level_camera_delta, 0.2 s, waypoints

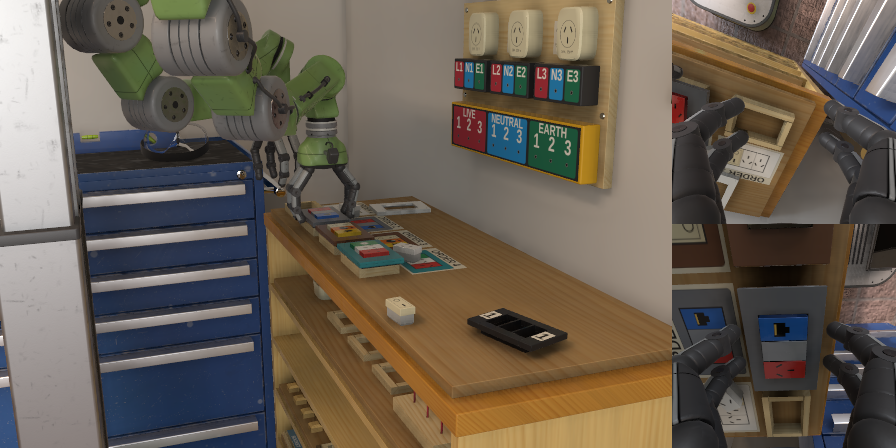R -32 342 1419, 0 100 0, -96 0 -29, 81, tips 18 -49 147, 18 48 147, -18 49 147, -18 -49 147. L -129 294 1552, 0 100 0, -59 0 81, 75, tips 18 45 147, 18 -45 147, -18 -45 147, -18 45 147. Base. Camera 391, -1 25 97, 100 2 0

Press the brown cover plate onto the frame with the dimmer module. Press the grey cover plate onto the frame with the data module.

R500489500500500500479t500513500i500488500m500488500r500512500 L500500500500500500501t500500500i500500500m500499500r500500500 B500500500
